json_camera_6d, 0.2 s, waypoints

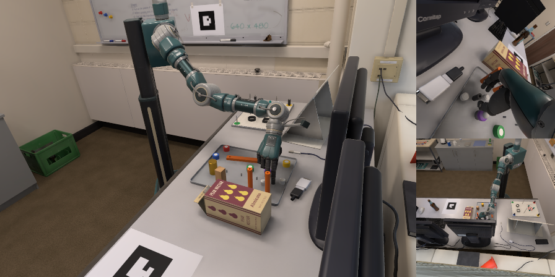R 241 123 1008, 9 87 49, -45 47 -76, 30, tips 15 25 125, 24 69 126, 7 69 126, -10 41 66, -22 39 60. Base. Camera 1420, -10 -87 -49
{"arm": {"position": [0.241, 0.123, 1.008], "rotation": [0.889, 0.152, -0.431, -0.449, 0.473, -0.758], "gripper": 0.030, "thumb": [0.015, 0.025, 0.125], "index": [0.024, 0.069, 0.126], "middle": [0.007, 0.069, 0.126], "ring": [-0.010, 0.041, 0.066], "little": [-0.022, 0.039, 0.060]}, "base": [0.000, 0.000, 0.000]}

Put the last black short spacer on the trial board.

{"arm": {"position": [0.244, 0.134, 1.014], "rotation": [0.889, 0.147, -0.435, -0.449, 0.477, -0.756], "gripper": 0.016, "thumb": [0.015, 0.032, 0.125], "index": [0.024, 0.062, 0.126], "middle": [0.007, 0.063, 0.126], "ring": [-0.010, 0.041, 0.066], "little": [-0.021, 0.039, 0.060]}, "base": [0.000, 0.000, 0.000]}
